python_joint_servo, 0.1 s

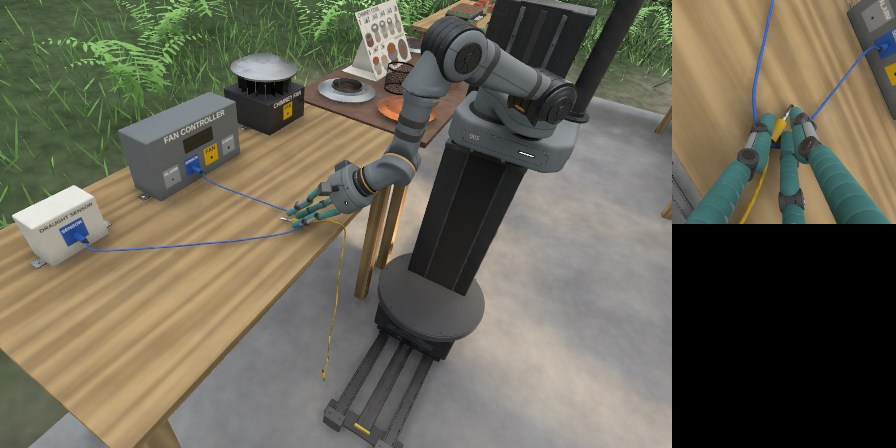R joints -33 71 60 114 50 -50 98, 519 -321 842, 24 -70 -68, 23 -64 74, 22. Torso joints 780. Base. Camera 1128 94 1477, -67 -33 -66, -51 86 8
arm.servo_j([-0.569, 1.231, 1.048, 1.992, 0.864, -0.865, 1.702])
arm.gripper.move(0.022)
torso.move(0.780)
base.move(0.000, 0.000, 0.000)

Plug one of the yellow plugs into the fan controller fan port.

arm.servo_j([-0.572, 1.233, 1.055, 1.990, 0.864, -0.869, 1.707])
arm.gripper.move(0.000)
